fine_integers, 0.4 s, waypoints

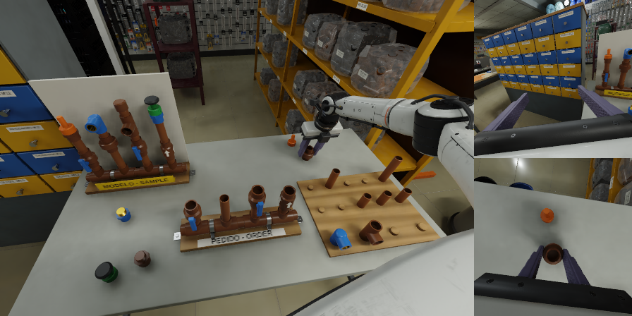R 580 -540 34, 21 -5 -98, -27 -96 0, 49. L 416 485 243, 96 20 -21, 21 -98 0, 128. Base. Head -24 45. Camera 144 -33 607, 65 -29 -71, -41 -91 0
57990,-54013,3361,30710,-4183,3318,4866,41600,48507,24306,-23371,-2437,-18852,12800,0,0,0,-4173,7863

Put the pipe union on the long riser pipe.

58051,-53990,5394,30716,-4188,3343,3874,41593,48516,24321,-23370,-2437,-18854,12800,3,-5,-2,-4150,7848
